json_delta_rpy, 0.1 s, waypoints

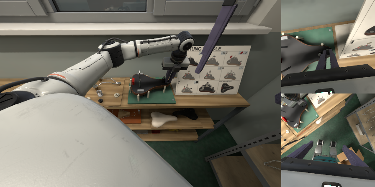R 371 10 352, 0 0 -100, 0 -100 0, 128. L 609 242 86, 17 16 -97, 68 -73 0, 13. Base. Camera 128 53 470, 51 46 -72, 67 -75 0

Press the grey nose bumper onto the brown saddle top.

{"right": {"position": {"x": 1.0, "y": 0.3, "z": 0.3}, "rotation": {"roll": 0.0, "pitch": 0.1, "yaw": 0.0}}, "left": {"position": {"x": 0.0, "y": 0.1, "z": 4.5}, "rotation": {"roll": -0.1, "pitch": 0.3, "yaw": 0.6}, "grip": 0.00}}
